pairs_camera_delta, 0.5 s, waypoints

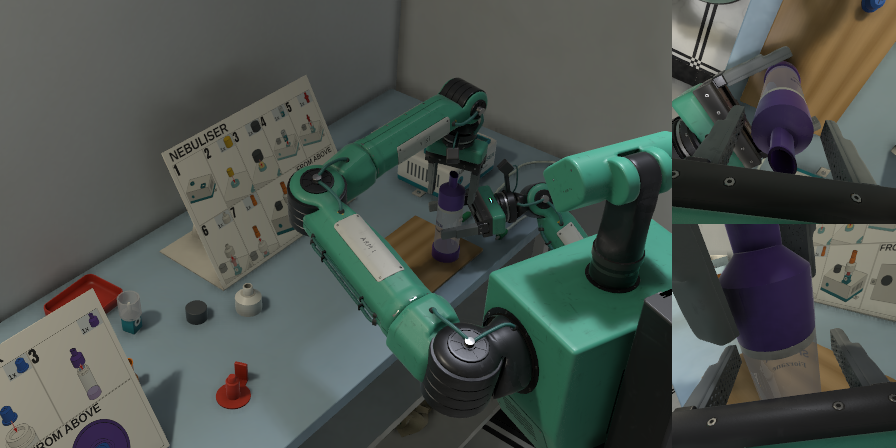R 214 -9 1990, -98 19 -8, -18 -60 78, 84. L 231 -65 1952, -3 80 60, -92 -26 30, 72. Camera 2139, 2 -80 -60

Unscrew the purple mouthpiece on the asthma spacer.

R: position x=-3 y=+0 z=+0 grip=-47 | L: position x=+1 y=+12 z=+8 rotation rx=-0.2 ry=+6.5 rz=+5.0
